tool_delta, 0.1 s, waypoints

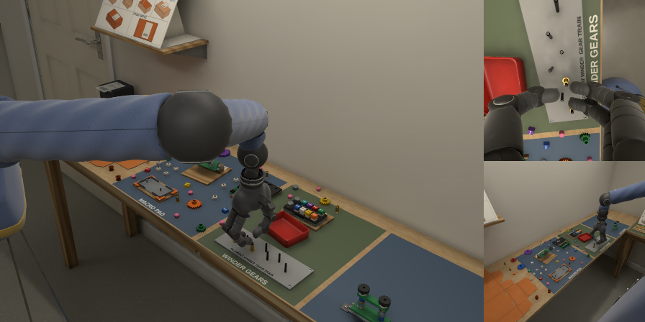R 34 857 1106, 0 100 1, -83 1 -56, 14, tips 0 -19 158, 15 18 160, -15 18 160. Base. Camera 1699, 1 49 87, 100 -1 0

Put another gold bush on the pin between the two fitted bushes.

R455456471503496535502t500499500i500501500m500502500 B500499500
